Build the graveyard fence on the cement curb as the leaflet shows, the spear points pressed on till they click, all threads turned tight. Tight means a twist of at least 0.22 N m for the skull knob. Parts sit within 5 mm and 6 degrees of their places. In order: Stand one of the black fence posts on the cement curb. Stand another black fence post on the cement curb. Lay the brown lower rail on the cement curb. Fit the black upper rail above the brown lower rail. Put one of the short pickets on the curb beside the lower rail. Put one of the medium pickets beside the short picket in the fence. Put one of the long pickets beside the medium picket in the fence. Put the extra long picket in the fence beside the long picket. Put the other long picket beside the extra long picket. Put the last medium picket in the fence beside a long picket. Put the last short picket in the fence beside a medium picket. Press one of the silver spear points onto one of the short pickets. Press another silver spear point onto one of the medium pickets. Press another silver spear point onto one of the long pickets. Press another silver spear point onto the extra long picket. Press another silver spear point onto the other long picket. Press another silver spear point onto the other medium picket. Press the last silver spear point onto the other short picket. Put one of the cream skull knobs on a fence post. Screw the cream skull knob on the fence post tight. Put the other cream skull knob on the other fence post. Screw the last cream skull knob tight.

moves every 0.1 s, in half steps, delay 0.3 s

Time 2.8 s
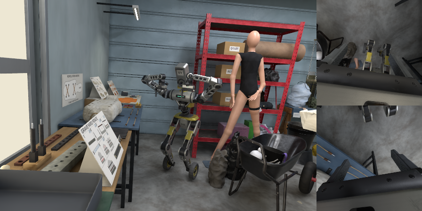C510 R512570775500600500585500447110e466528829 L575562722500600500415500553110e646521728

hold
R500496500 L500496500
R500482500e500482500 L500482500e500482500
R500466500e500464500 L500466500e500464500
R500454500e500456500 L500454500e500456500
R500448500e502456500 L500448500e498456502
R500454500e502458500 L500452500e498458502
R500460500e500460500 L500460500e500460500
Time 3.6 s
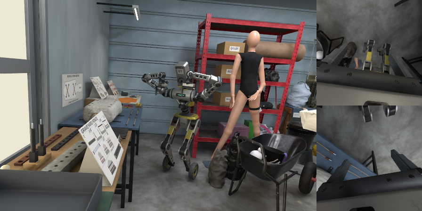C510 R512565775500600500585500447110e466524829 L575557722500600500415500553110e646517728

R500462500e500460500 L500464500e500460498
R500460500e500460500 L500462500e500460500
R500464500e500462500 L500462500e500462500
R500472500e498466500 L500472500e502464498
Re496480500 L500488500e502478498
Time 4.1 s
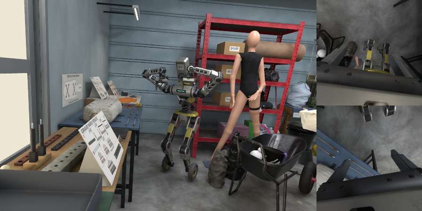C510 R512552775500600500585500447110e466513829 L575545722500600500415500553110e645506728

hold
hold
hold
hold
hold
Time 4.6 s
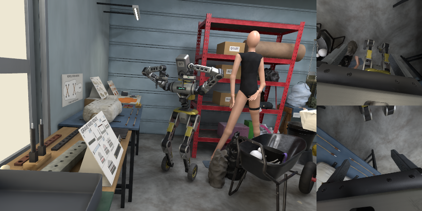C510 R512548775500600500585500447110e466506829 L575540722500600500415500553110e646498728

B504500502
B512500506
B521500511
B529500515
B536501518
B543501522
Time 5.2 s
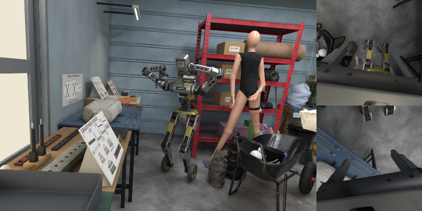C510 R511548771500600500585500448110e465506826 L575540719500600500415500552110e645498727

B550501526
B555501529
B560502530
B564502532
B566502534
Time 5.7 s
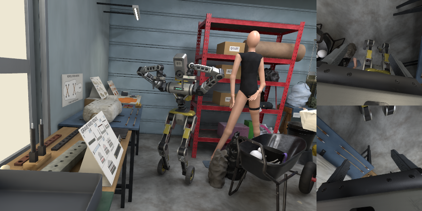C510 R504548745500600500589500455110e454506799 L572540699500600500411500545110e642498714

B568502536
B569503536
L502500500 B569503535
B567502534
B565502534
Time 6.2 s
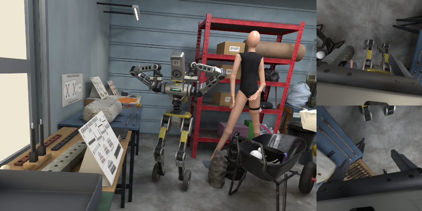C510 R497548704500600500594500467110e441506752 L571540666500600500405500533110e638498691

B562502532
B558501530
L500500500 B552501527
B546501524
B540501520
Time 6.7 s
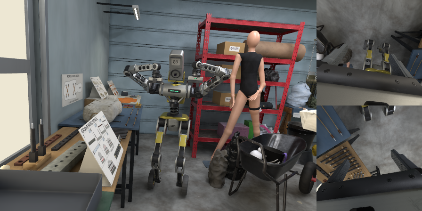C510 R496548662500600500598500480110e435506701 L574540634500600500402500520110e638499667

B533501517
B525500513
B516500509
B508500504
B504500500
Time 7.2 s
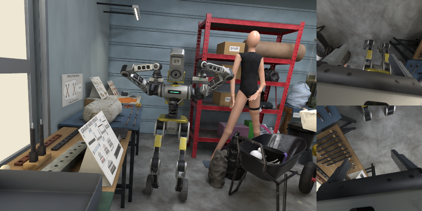C510 R498548635500600500599500488110e434506667 L578540614500600500401500512110e639499651

B508500498
L498500500 B517500496
B526500495
B534500493
B541499491
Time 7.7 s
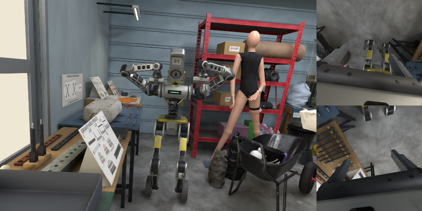C510 R498548630500600500599500488110e434506660 L578540610500600500401500511110e639498646

B547499489
B553500488
B558500487
B563499487
B566499486
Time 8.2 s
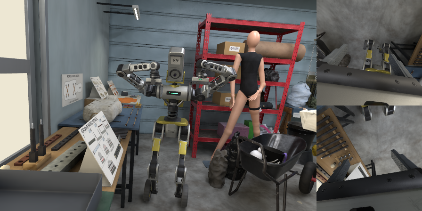C510 R493548610500600500599500485110e430506644 L572540587500600500401500515110e635498624

B568499485
B569499484
B569499484
B568499485
B566499486
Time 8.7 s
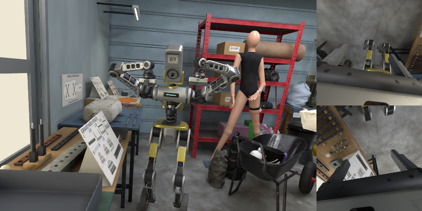C510 R483548577500600500598500480110e422506615 L560540550500600500402500520110e626498585

B564499486
B560499486
B555499487
B549500489
B543500491
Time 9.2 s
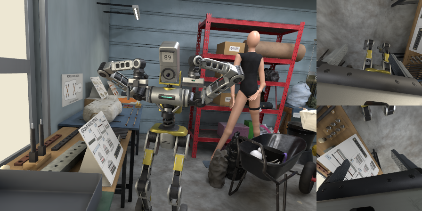C510 R470548544500600500597500474110e412506586 L546540512500600500403500526110e613498543

B536500492
B529500493
B521500495
B513500498
hold
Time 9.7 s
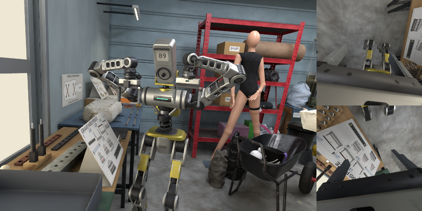C510 R461548523500600500595500470110e404506565 L536540488500600500404500529110e603498514

hold
B500500500
R498500498500502498500
R495498486498510496500
R488494469497526490500
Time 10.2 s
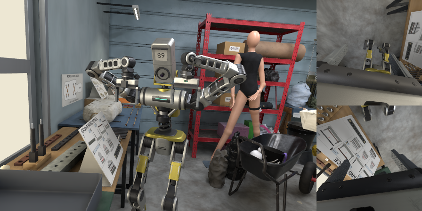C510 R459548519500600500595500470110e401506560 L534540484500600500405500530110e601498508

R477492451495544482500
R460492431494560474500e478532507
R437492416494576470500e473542510
R409498406496590468500e473544514
R382506405498602466500e473544520
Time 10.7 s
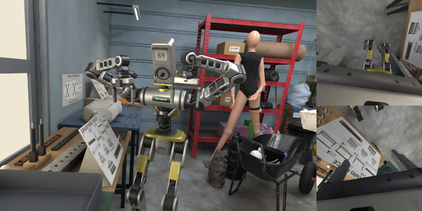C510 R456546510511599496584489447110e400508561 L534540484500600500405500530110e601498507

R351520411500610464500e470550528
R322536427504616464500e472552530
R301552452506618466500e474552534
R289566479508618470500
R289574509510614475500
